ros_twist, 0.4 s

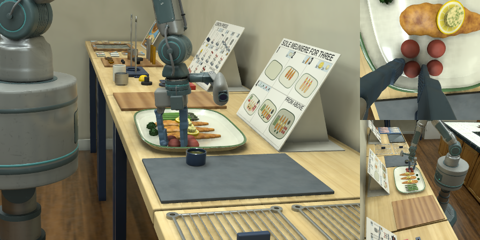R 421 -218 20, 8 -3 -100, 92 -38 9, 34. Base. Camera 9 -1530 430, 29 93 -25, 96 -29 3

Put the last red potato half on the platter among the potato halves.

twist: {linear: {x: 0.000, y: -0.001, z: 0.000}, angular: {x: 0.00, y: 0.00, z: 0.00}}
gripper: {position: 0.049}
cmd_vel: {linear: {x: 0.000, y: 0.000}, angular: {z: 0.000}}
